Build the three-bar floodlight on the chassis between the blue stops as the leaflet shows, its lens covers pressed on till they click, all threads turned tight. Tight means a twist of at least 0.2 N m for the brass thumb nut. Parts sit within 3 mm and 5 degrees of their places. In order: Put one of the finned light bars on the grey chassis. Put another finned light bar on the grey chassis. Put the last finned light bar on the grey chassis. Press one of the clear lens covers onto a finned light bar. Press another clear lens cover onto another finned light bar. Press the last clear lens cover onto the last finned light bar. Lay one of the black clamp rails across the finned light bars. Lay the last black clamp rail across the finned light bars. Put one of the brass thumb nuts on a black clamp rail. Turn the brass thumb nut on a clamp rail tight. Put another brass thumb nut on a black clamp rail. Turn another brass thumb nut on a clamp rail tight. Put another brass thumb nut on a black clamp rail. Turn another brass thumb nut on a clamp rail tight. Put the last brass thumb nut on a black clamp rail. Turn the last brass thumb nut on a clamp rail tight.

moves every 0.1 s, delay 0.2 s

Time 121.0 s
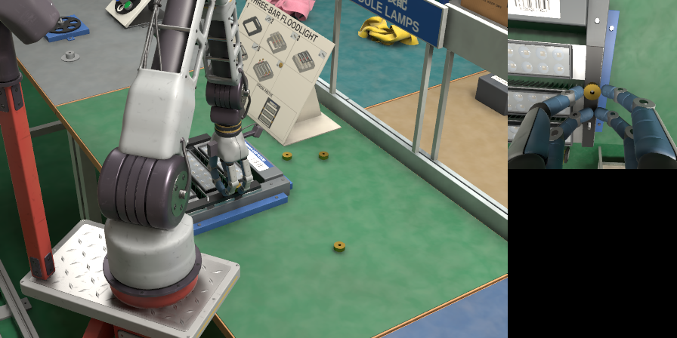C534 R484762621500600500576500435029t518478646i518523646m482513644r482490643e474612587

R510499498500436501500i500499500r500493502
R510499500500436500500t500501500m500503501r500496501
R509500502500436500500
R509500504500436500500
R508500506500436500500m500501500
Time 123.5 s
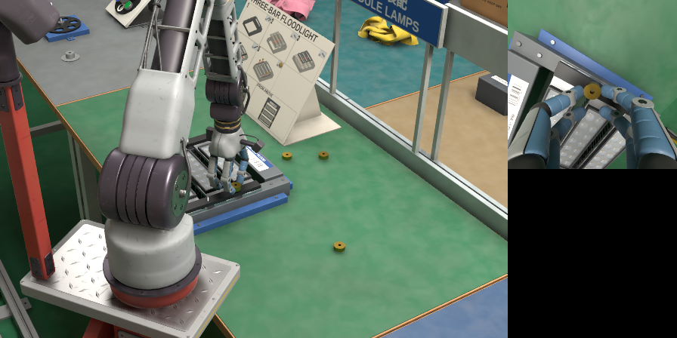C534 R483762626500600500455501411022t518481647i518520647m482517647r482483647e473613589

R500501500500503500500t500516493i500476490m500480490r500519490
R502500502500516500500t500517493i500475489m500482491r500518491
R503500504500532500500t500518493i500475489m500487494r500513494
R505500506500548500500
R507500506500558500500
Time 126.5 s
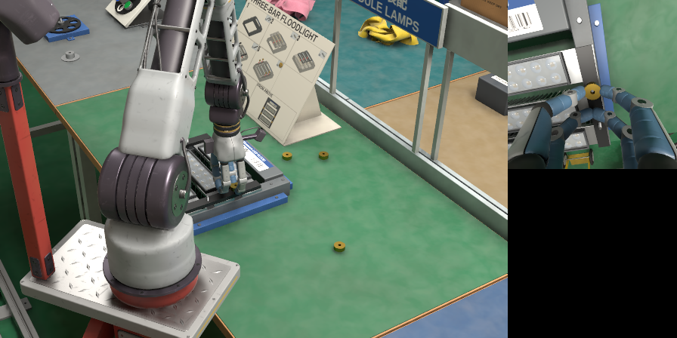C534 R483762623500600500519500402018t518484646i518518646m482505642r482494642e473613588

R500500501500510500500t500499500i500501500m500501500r500499500
R500500498500488500500
R500499495500469500500
R502499492500452500500t500499500i500500499m500501500r500499500
R504499492500442500500t500497500i500503500m500503500r500497500
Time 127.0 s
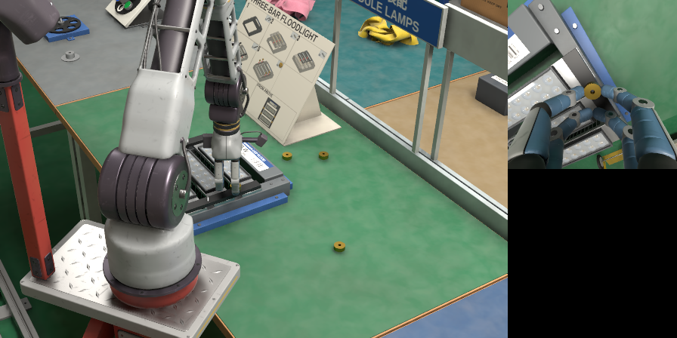C534 R483762623500600500514500401022t518482646i518520647m482507643r482493643e473613588

R506499492500437500500t500494500i500505500m500509502r500490502
R507499493500436500500t500494500i500505501m500512503r500488503
R508499494500435500500t500497500i500503500m500511503r500489503
R510500497500436501500t501500500i500501500m500508502r500492502
R510500499500436501500t500501500i500499500m500505501
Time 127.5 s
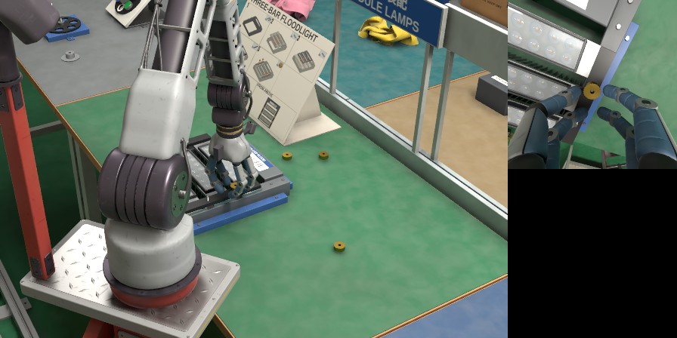C534 R486762620501600500593500463033t518475647i518525647m482518645r482482645e475612586

R510500502500436500500t500501500
R509500504500436500500
R509500505500436500500
R507500507500436500500
R505500509500436500500
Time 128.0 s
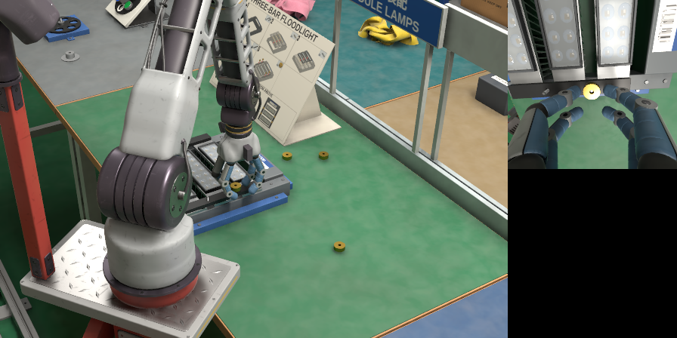C534 R490762621500600500575500566031t518476647i518524647m482523646r482477646e478612586

R503500510500436500500
R501500509500436500500
R499500510500435500500
R497501509500435500500
R495500508500436500500
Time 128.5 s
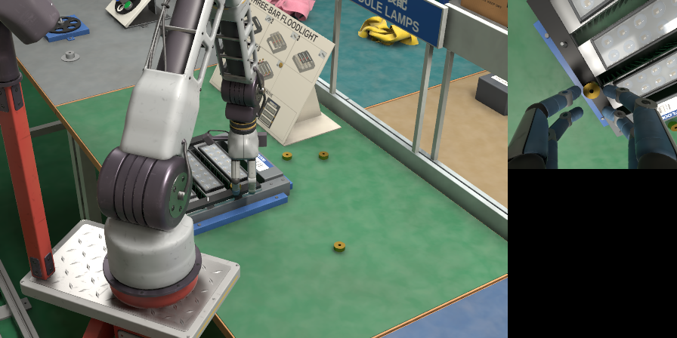C534 R492761625500600500474500597031t518476647i518524647m482523646r482477646e479614587

R493500507500436500500
R492500506500436500500
R491500504500436500500
R490500501500436500500
R490500499500436500500
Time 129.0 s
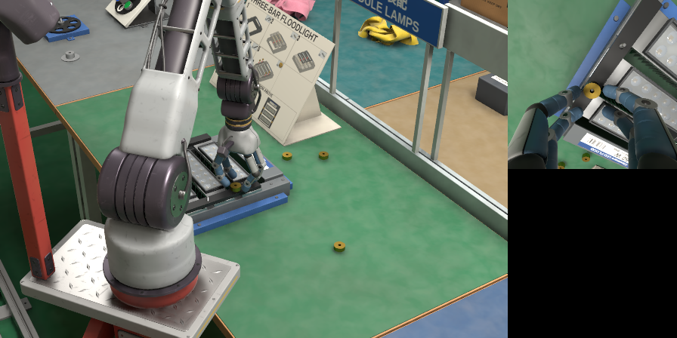C534 R488762629500600500402500520031t518476647i518524647m482523646r482477646e476614589

R490501497500436500500
R491501495500438500500t500502500i500498500m500499500r500501500
R493501495500445500500t500505500i500495500m500496500r500504500
R496500495500455500500i500495500
R498501496500473500500t500505500i500495500m500496500r500504500
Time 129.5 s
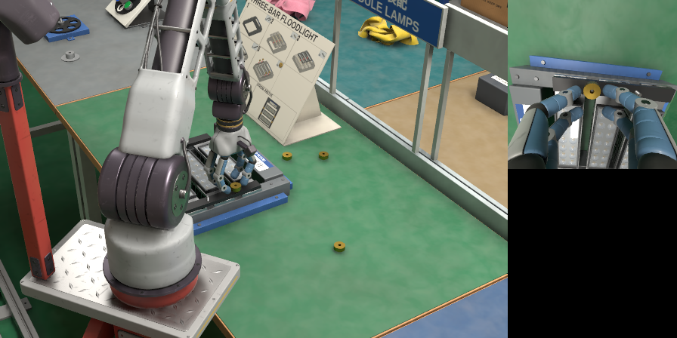C534 R484762627500600500435500424027t518478647i518522647m482522646r482478646e474614589

Rt500505500i500495500m500496500r500504500
R500500500i500499499m500496500r500504500
Rt500499500m500496501r500504501
Rt500506497i500490496m500493497r500507497
R501500501500508500500t500513494i500480492m500485493r500515493
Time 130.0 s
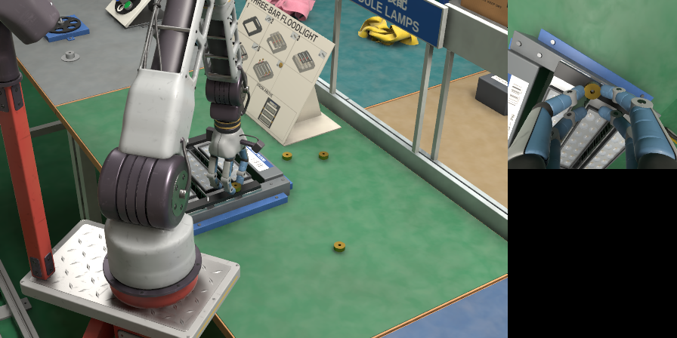C534 R483762626500600501455501411021t518482647i518520647m482516647r482484646e473613589

R502500503500524500500t500518492i500473489m500479489r500521489
R504500505500541500500m500484492r500515493
R507500506500554500500t500518493
R509500505500560500500
R509500503500563500500m500489495
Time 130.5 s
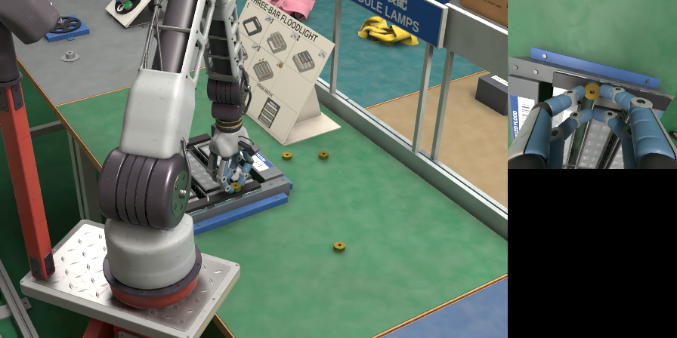C534 R485762628500600500418500443017t518484646i518517646m482506642r482494642e474614589

R510500501500564500500
R510500499500564500500
R509500497500564500500
R508500495500564500500
R507500493500564500500
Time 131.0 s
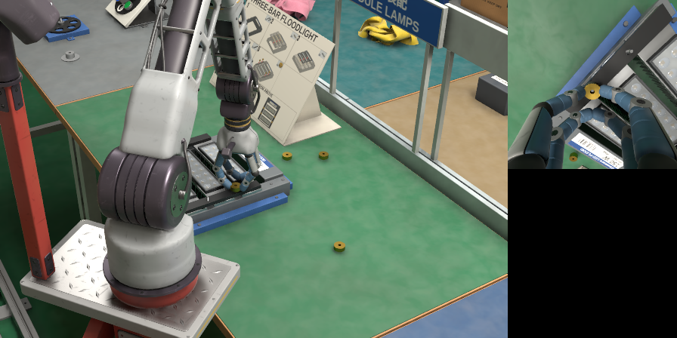C534 R490762628500600500412500547017t518484647i518517646m482506642r482494642e477615589

R505500492500564500500
R503500491500564500500
R501500491500564500500
R499500491500564500500
R497500491500564500500
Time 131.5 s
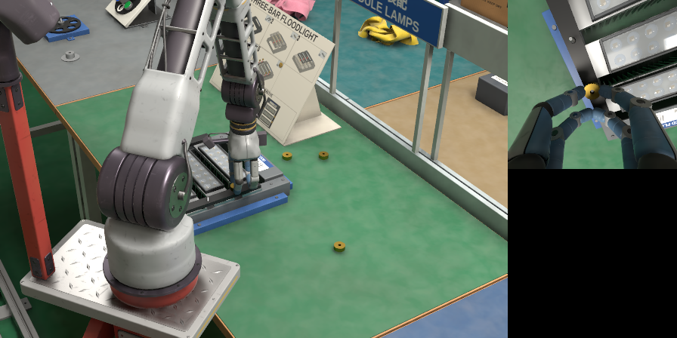C534 R492762624500600500502500600017t518484647i518517646m482506642r482494642e479614587

R495500492500564500500
R493500493500564500500
R492500495500564500500
R491500497500564500500
R490500499500564500500
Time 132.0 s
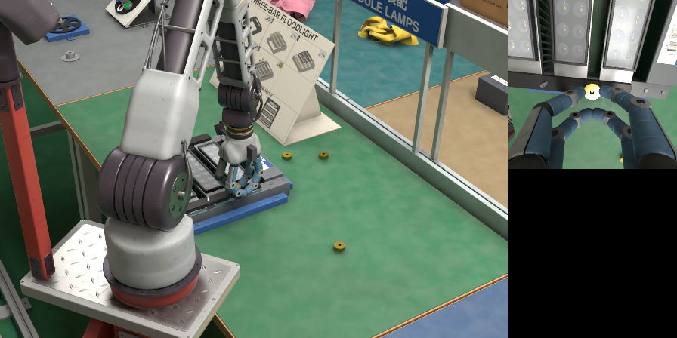C534 R489762620500600500590500544017t518484647i518517646m482506642r482494642e478612586

R490500501500564500500
R491500503500564500500
R492500505500564500500
R493500507500564500500
R494500509500564500500
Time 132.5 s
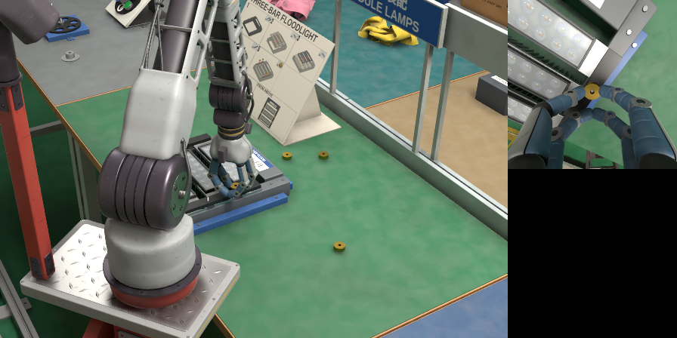C534 R485762620500600500580500439017t518484647i518517646m482506642r482494642e475612587

R496500509500559500500
R498500508500551500500
R500500506500537500500t500509496i499487495m500494497r500506497
R500500503500520500500t500499500i500499500m500499500r500501500
R500500500500499500500i500501500m500501500r500499500
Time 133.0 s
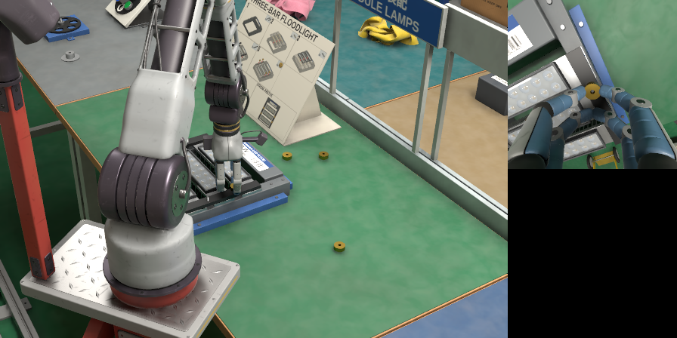C534 R483762624500600500499500400017t518484647i518517647m482506642r482494642e473613588

R500500496500478500500t500499500
R501499494500461500500m500501500r500499500
R503499492500448500500t500499500i500500499m500501500r500499500
R504499492500441500500t500496499i500504499m500505500r500495500
R506499492500439500500t500493499i500506499m500511502r500489502
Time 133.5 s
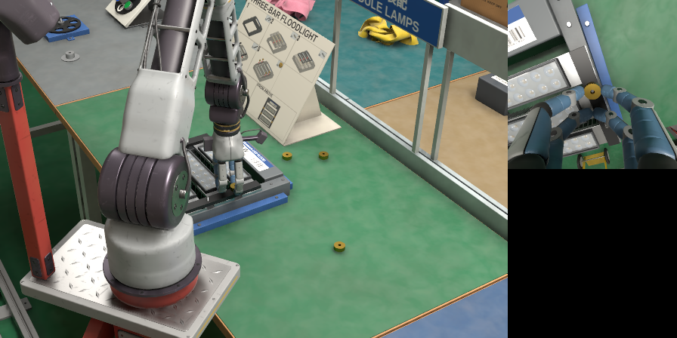C534 R483762622500600500539500408023t518481647i518520647m482508643r482492643e474612588

R507499494500439500500t501495500i500505500m500512503r500488503
R509500496500438500500t501498500i500501500m500510503r500490503
R509500498500438500500m500507502r500493502
R509500499500438500500t500501500
R509500501500439500500
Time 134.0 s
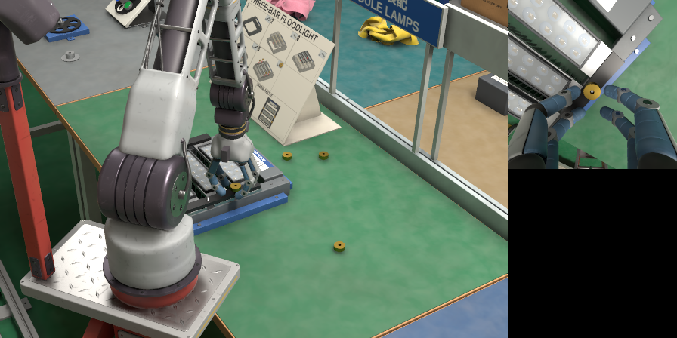C534 R487762620500600500599500489032t519476646i518524646m482521646r482479646e476612586

R509500503500439500500
R508500505500438500500
R507500507500438500500
R505500509500438500500
R503500509500439500500
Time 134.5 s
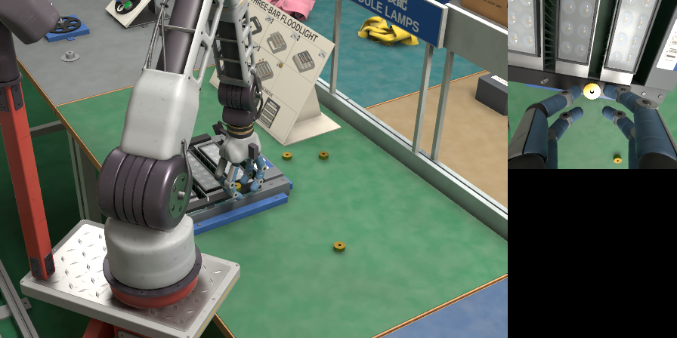C534 R491762621500600500558500582031t518476646i518524646m482523646r482477646e479613586

R501500509500439500500
R499500510500438500500
R497500509500438500500
R495501508500438500500
R494500507500439500500
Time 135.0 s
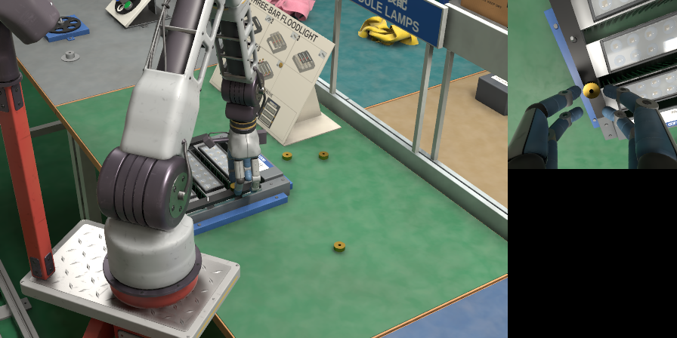C534 R491762626500600500457500590031t518476646i518524646m482523646r482477646e479614588

R493500506500439500500
R492500504500439500500
R491501502500438500500
R491501500500443500500t500503500i500497500m500497500r500502500
R492501498500451500500t500506500i500494500m500496500r500506500
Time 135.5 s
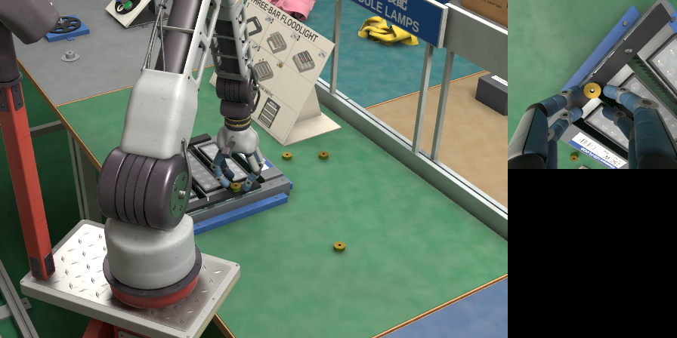C534 R488762629500600500400500506031t518476646i518524646m482523646r482477646e476615589

R495501498500466500500t500504500i500491500m500496500
R497500499500482500500t500504500i500496500m500496500
Rt500499500i500501500m500496500r500504500
Rm500496500r500504501
Rt500504499i500495498m500497499r500503499
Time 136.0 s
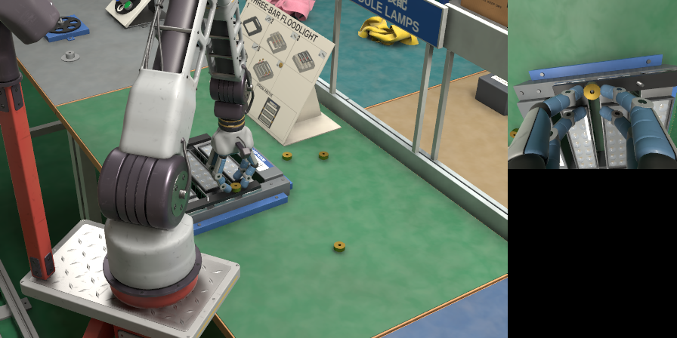C534 R485762628500600500410500456023t518481647i518520647m482518646r482483646e475614590

R501500501500503500500t500512496i500483494m500487495r500512495
R502500501500515500500t500522491i500469486m500474487r500526486
R504500502500529500500t500529485i500459477m500466479r500533479
R507500501500543500500t500526487i500463479m500477485r500523485
R509500500500551500500t500524489i500467483m500480489r500520489
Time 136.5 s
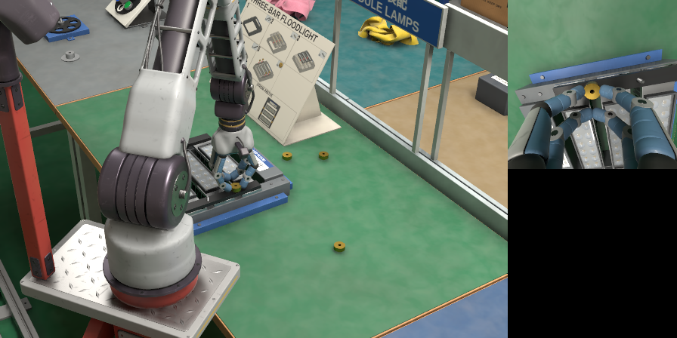C534 R486762628500600500403500474017t518483646i518517646m482505642r482495642e475615590

R509500499500555500500t500521491i500470486m500483492r500516492
R508500497500556500500t500519492i500472487m500486493r500514493
R507500496500557500500t500517493i500474489m500488494r500512494
R507500494500557500500t500516494i500477490m500490495r500510495
R505500493500557500500t500515494i500479491m500492496r500508496
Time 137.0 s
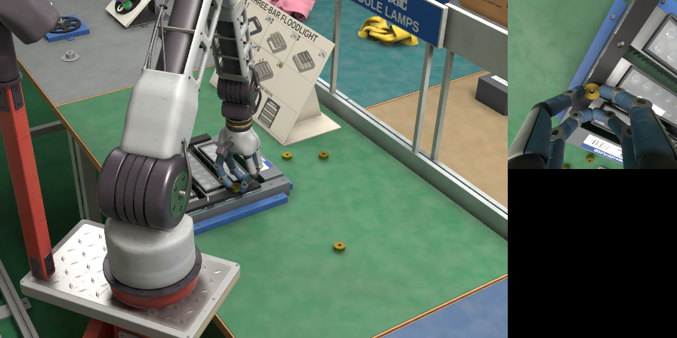C534 R490762628500600500422500562018t519483646i518517646m482506642r482495642e478615589

R504500492500557500500t500514495i500480493m500493497r500507497
R502500492500557500500t500513495i500482493m500494497r500506497
R500500492500556500500t500516494i500478491m500490496r500510496
R499501491500556500500t500526487i500465481m500478487r500522487
R497501492500555500500t500532482i500457473m500470479r500530479
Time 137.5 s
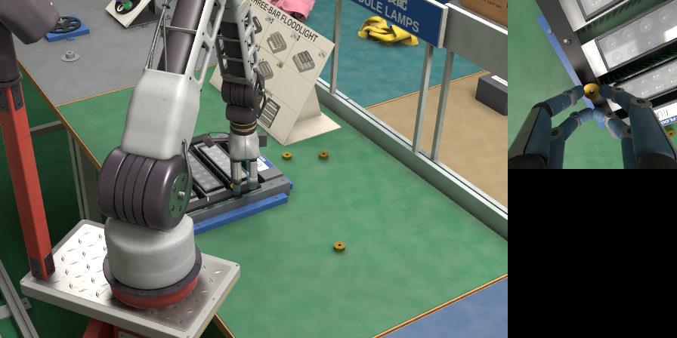C534 R492762624500600500508500600018t518482647i518517646m482506643r482494642e479614587

R496500493500550500500t500532482i500457472
R496500495500542500500t500533482i500456472m500469479r500530479
R496500497500533500500t500532482
R497500498500527500500
R497500498500525500500
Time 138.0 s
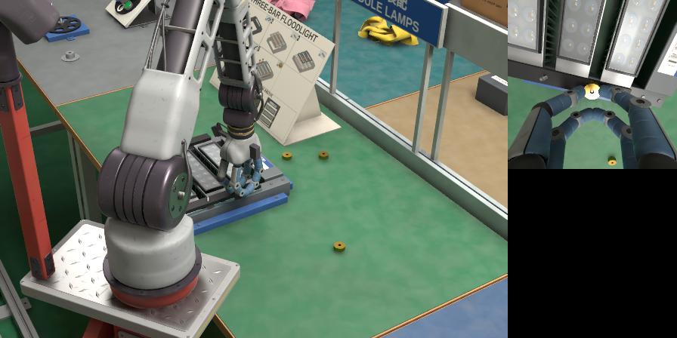C534 R490762620500600501576500565017t518484646i518516646m482505642r482495642e479613586

R496500499500525500500
R496500499499525500500
R496500499500525500500
R496500499500525500500
R497500500500524500500
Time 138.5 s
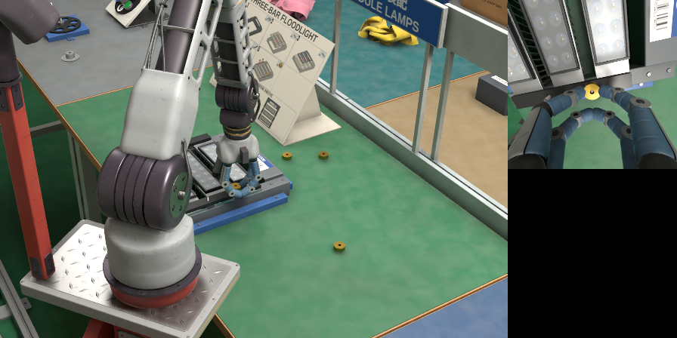C534 R489762620500600500596500527017t518484646i518516646m482505642r482495642e478612586

R496500500500524500500
R496500500500524500500
R497500500500519500500
R498500501500513500500
R499500501500509500500
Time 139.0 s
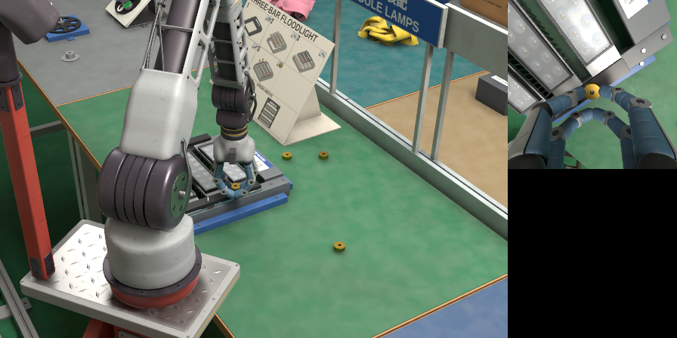C534 R487762620500600500599500488017t517484646i518517646m482505642r482495642e476612587

R499500501500509500500
R500500500500500500500
hold
Rt502532482i499456471m500470478
hold
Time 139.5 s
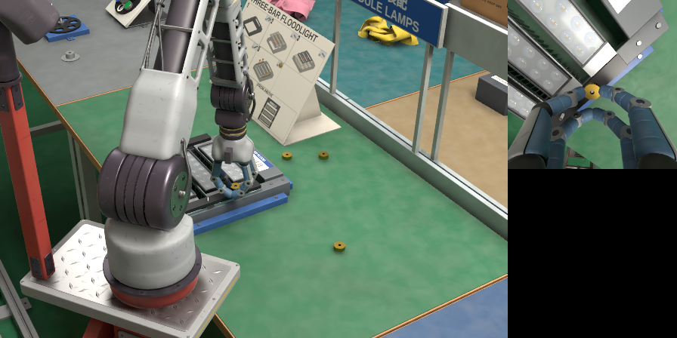C534 R487762620500600500598500482017t517484646i518517646m482505642r482495642e476612587

Ri499456471
Ri499456471
R499500501500505500500i499456471
R498500501500511500500i499456471
R498500501500516500500i498456471
R498500500500517500500i498456471
R497500499500514500500i498456471
R498500498i498456471
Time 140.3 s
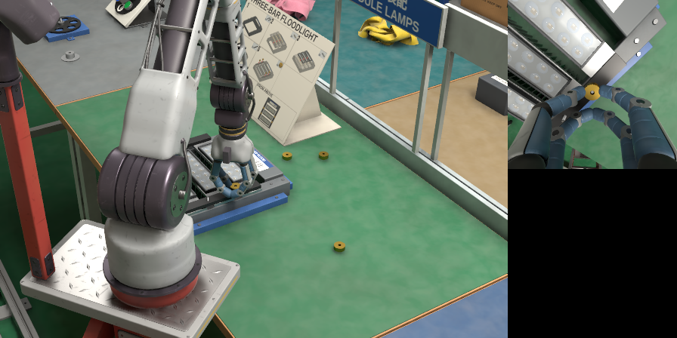C534 R486762620500600501595500468016t519484646i518516646m482505642r482495642e476612587

Rt500530483i498456471
Ri498456471
Ri499456471
Rt500522489i499466482m500477486r500522486
Rt500507498i500489497m500493497r500507497
R499499497t500499500i500500501m500500501r500500501
Ri500500499m500501500r500499500
R499499498t500500499i500500499
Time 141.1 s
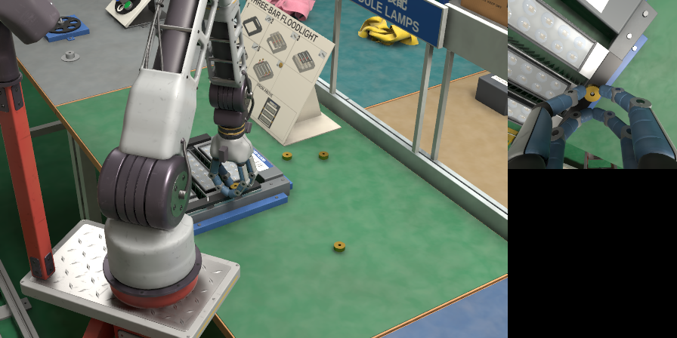C534 R486762620501600501592500460019t519483647i518518647m482506643r482494643e475612587

R500498499t500500499m500500499r500500499
R500496499t500498499i500502499m500502499r500498499
R500491500t500493500i500505500m500511502r500489502
R500486500500497500500t499491501i500507500m500515503r500485503
R501485500500487500500t499494501i500505500m500514503r500486503
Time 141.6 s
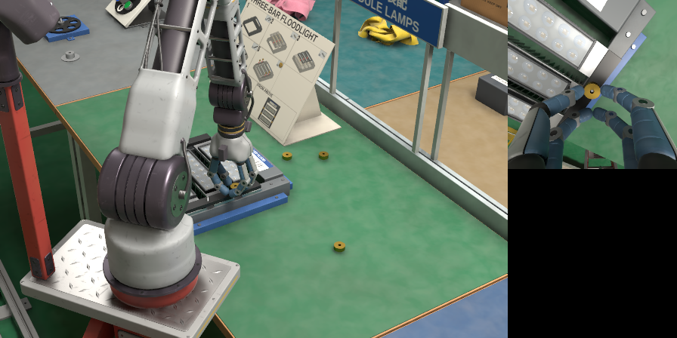C534 R486760620500600501591500460025t519480646i518521646m482510643r482490643e475611585

R503488501500474501500t500499500i500502500m500509502r500491502
R504493501499460501500t500501500m500505501r500495501
R505496502499450501500r500497501
R505498501500445500500
R506499501500444500500m500501500
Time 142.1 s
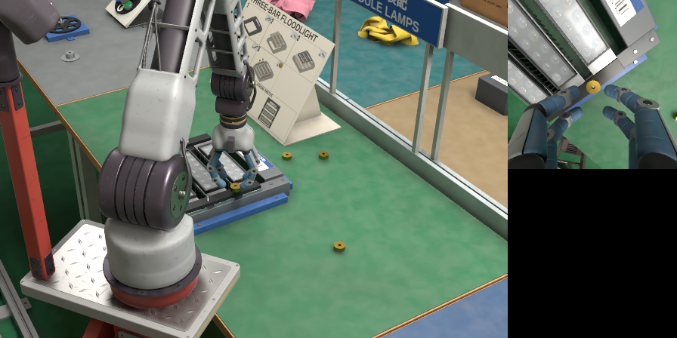C534 R487755620499600500600501509035t518475647i518526647m482524646r482476646e475608582

R506500501500444500500
R507501502500448501500
R507500502500460501500
R507500502500475500500
R504500501500488500500
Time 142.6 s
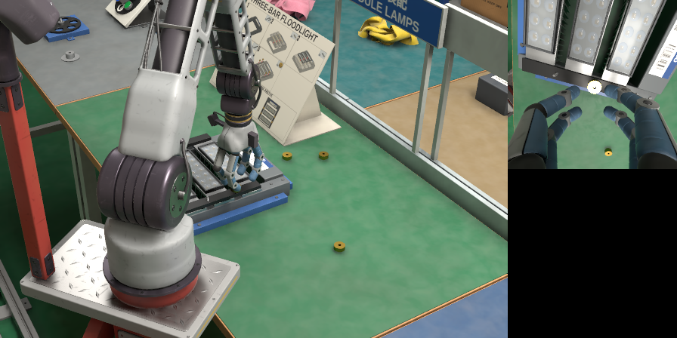C534 R490755621499600500556501583035t518475647i518526647m482525646r482475647e477608582

R502501500
hold
hold
hold
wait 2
R500506501500499499500
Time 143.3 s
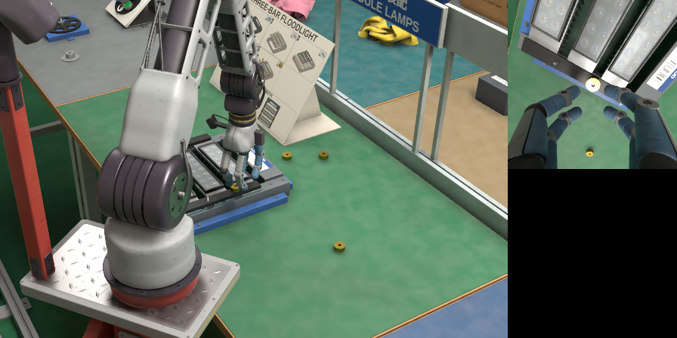C534 R491755621499600500547501588035t518475647i518526647m482525646r482475647e477609582

R500512501
R499515501
R500513500
R500510500
R500507500
R500503500
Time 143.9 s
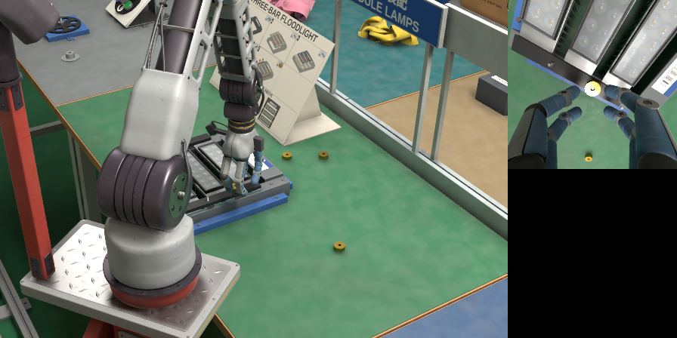C534 R491761622500600499546501589035t518475647i518526647m482525646r482475647e479612586

R500502500
hold
Rt500503500i500496500m500497500r500503500
Rt500505500i500495500m500495500r500505500
Rt500505500i500495500
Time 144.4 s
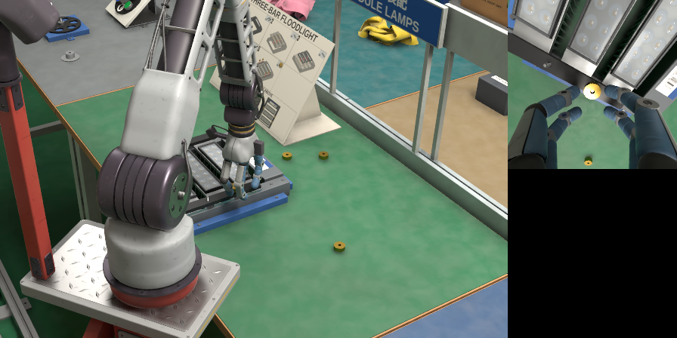C534 R491762622500600500546500589034t518475647i518525647m482525646r482475647e479613587

Rt500505500i500495500m500495500r500505500
Rt500505500i500495500m500495500r500505500
Rt500505500i500495500m500495500r500505500
Rt500500499i500499500m500495500r500505500
Rt500499499m500495500r500505500
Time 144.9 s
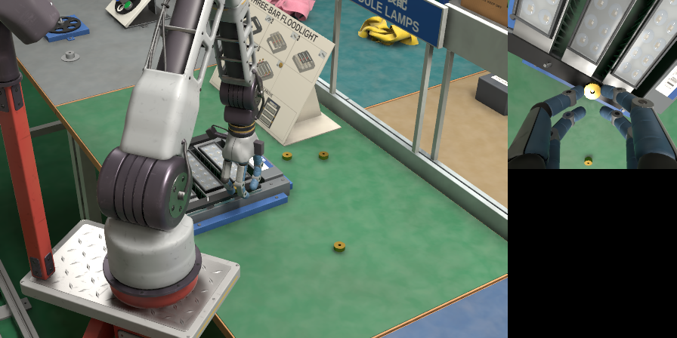C534 R491762622500600500546500589021t518482647i518519647m482517647r482483647e479613587

Ri500500499m500495500r500505500
Rm500495500r500505500
Rt500499500m500495500r500505500
Rm500495500r500505500
Rm500495500r500505500
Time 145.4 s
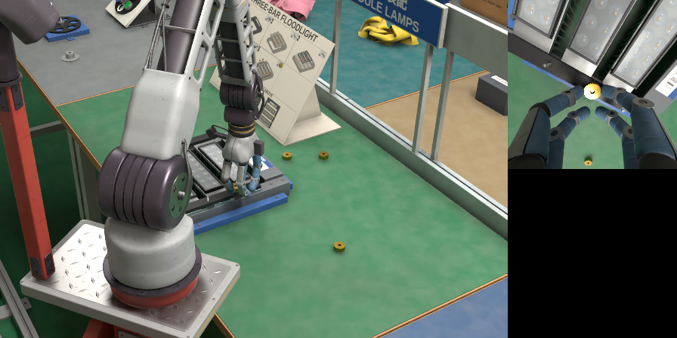C534 R491762622500600500546500589023t518481646i518520647m482510647r482490647e479613587

Rm500497500r500502500
Rt500511496i500482493m500484491r500516491
Rt500523490i500467483m500470479r500531479
Rt500526488i500462479m500466475r500535475
Rt500527486i500460476m500464473r500537472
Rt500528484i500459474m500463471r500538470
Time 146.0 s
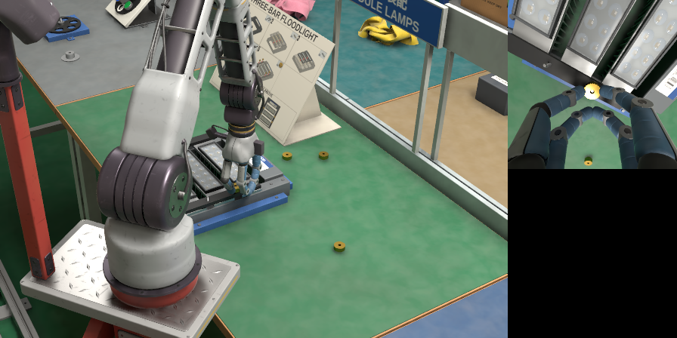C534 R491762622500600499547500588016t519484645i518517645m482505645r482495645e479613587

hold
Rt500527485
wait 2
R499499499500508500500
R498499498500516500500
R498499497500521500500
R498499497500522500500
R497499498500522500500
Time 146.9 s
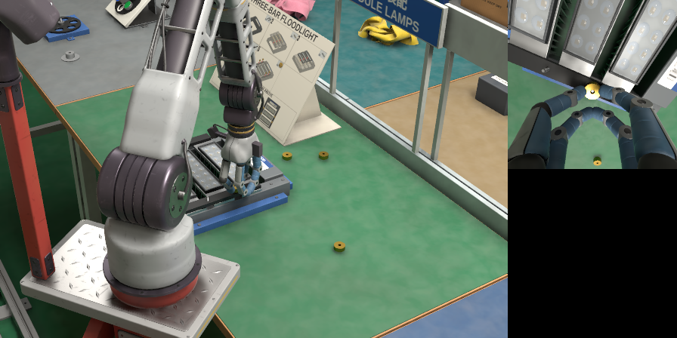C534 R491762621500600499561500579016t518484645i518517645m482505645r482495645e479613587

R497499498500520500500
R498499499500514500500
hold
hold
hold
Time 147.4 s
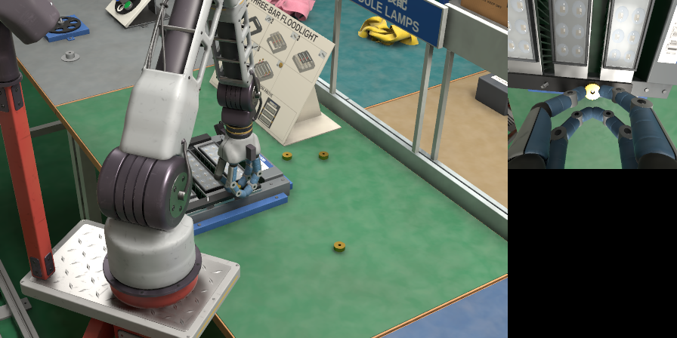C534 R490762620500600499580500560016t517484645i518517645m482505645r482495645e478613587

Rt501514494i500477490m500479488r500521488
R500498499t500501500i500499500m500499500r500501500
Rt500499500i500501500m500501500r500499500
R500497500
R500491500t500499499i500499499m500500499r500500499
R502485499t500501499i500498499m500498499r500502499
R510483495500497500500t500497500i500502500m500503500r500497500
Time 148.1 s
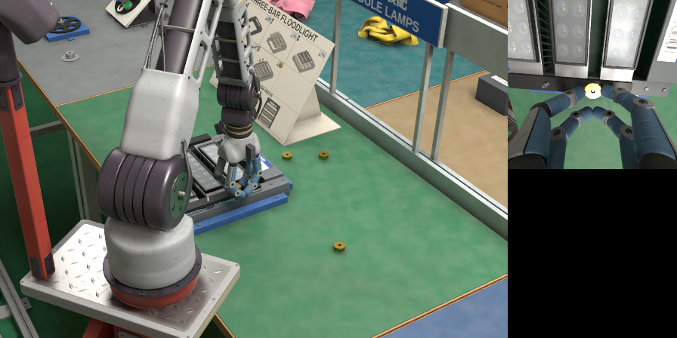C534 R490761620500600499580500560021t517482645i518520646m482507645r482493646e478612585

R521487490500492500500t501492502i500507501m500511501r500489501
R534492484500483500500t501490502i500509501m500517501r500483501
R543496479500474500500i500506501m500515501r500485501
R549499476500466500500t500497500
R549499476500462500500t500501500i500499500
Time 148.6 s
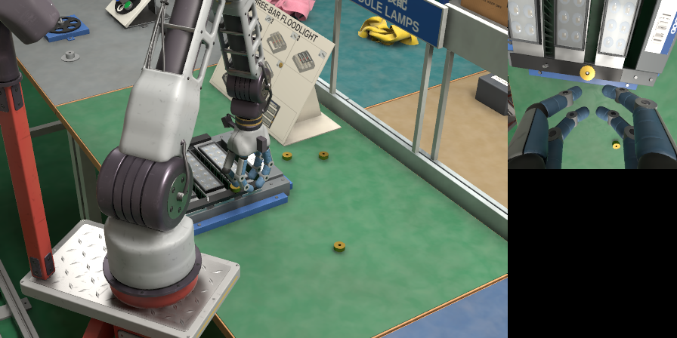C534 R500755616500600500570500572035t518474647i518525646m482519646r482481646e484608578

R549500477500460500500i500499500m500502500
R548500477500460500500r500499500
R548502477500459500500
R548504476500460499500
R548508476500463499500
